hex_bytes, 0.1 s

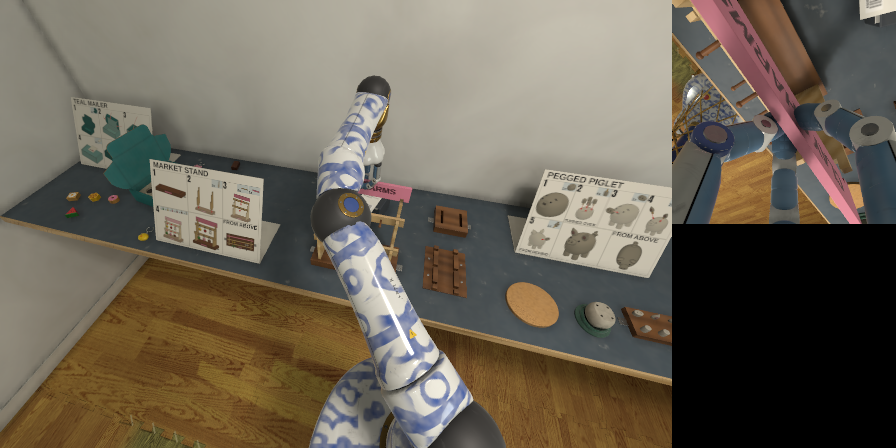R 78 526 625, -1 100 0, 97 1 26, 2, tips 0 -5 146, 14 8 146, -5 3 146. Base. Head 2 48. Camera 1606, 0 74 67, 100 0 0

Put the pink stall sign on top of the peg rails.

800809813800800800B4F800800800800800800800800800800800800800800
